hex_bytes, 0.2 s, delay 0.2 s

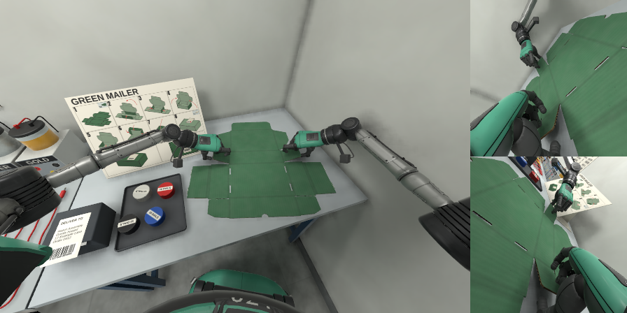R 242 495 453, -13 96 26, -97 -18 15, 33, tips 17 14 112, 15 82 113, 6 43 75, -10 40 66, -21 39 60. L -78 492 437, 18 95 26, -98 20 -7, 34, tips 17 -14 112, 15 -81 112, 6 -43 75, -10 -40 66, -21 -39 60. Base. Head 8 42. Camera 510, -1 75 67, 100 2 0

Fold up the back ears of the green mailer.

800800800800800800A228008008008008008008008008008008008008008008007FB803808800800800A23800800800800800800800800800800800800800800800800800800800800
